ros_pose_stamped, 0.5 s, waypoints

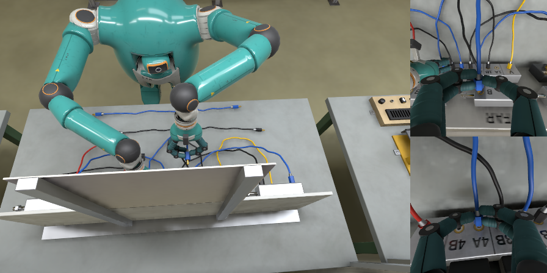R 647 -35 61, 31 6 -95, 1 100 6, 8, tips 0 -15 130, 12 8 131, -12 13 132. L 575 124 231, 25 -2 -97, 6 100 0, 8, tips 0 14 130, 12 -10 130, -12 -12 131. Base. Camera 851 139 931, -43 6 -90, 7 100 3
right_pose: {position: {x: 0.6475, y: -0.0354, z: 0.0611}, orientation: {x: 0.008, y: 0.987, z: 0.031, w: 0.158}}
right_gripper: {position: 0.0080}
right_thumb: {thumb_x: 0.0000, thumb_y: -0.0147, thumb_z: 0.1304}
right_index: {index_x: 0.0115, index_y: 0.0081, index_z: 0.1308}
right_middle: {middle_x: -0.0115, middle_y: 0.0127, middle_z: 0.1324}
left_pose: {position: {x: 0.5746, y: 0.1236, z: 0.2314}, orientation: {x: 0.030, y: 0.992, z: -0.004, w: 0.124}}
left_gripper: {position: 0.0079}
left_thumb: {thumb_x: 0.0000, thumb_y: 0.0138, thumb_z: 0.1301}
left_index: {index_x: 0.0115, index_y: -0.0102, index_z: 0.1299}
left_middle: {middle_x: -0.0115, middle_y: -0.0122, middle_z: 0.1315}
base: {forward: 0.0000, left: 0.0000, turn_left: 0.000}

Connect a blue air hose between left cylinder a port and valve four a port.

right_pose: {position: {x: 0.6533, y: -0.0356, z: 0.0613}, orientation: {x: 0.008, y: 0.987, z: 0.030, w: 0.159}}
right_gripper: {position: 0.0000}
right_thumb: {thumb_x: 0.0000, thumb_y: 0.0064, thumb_z: 0.1154}
right_index: {index_x: 0.0115, index_y: -0.0069, index_z: 0.1208}
right_middle: {middle_x: -0.0115, middle_y: -0.0073, middle_z: 0.1204}
left_pose: {position: {x: 0.5747, y: 0.1235, z: 0.2314}, orientation: {x: 0.030, y: 0.992, z: -0.005, w: 0.124}}
left_gripper: {position: 0.0000}
left_thumb: {thumb_x: 0.0000, thumb_y: -0.0001, thumb_z: 0.1205}
left_index: {index_x: 0.0115, index_y: 0.0001, index_z: 0.1241}
left_middle: {middle_x: -0.0115, middle_y: 0.0015, middle_z: 0.1240}
base: {forward: -0.0001, left: 0.0000, turn_left: 0.000}
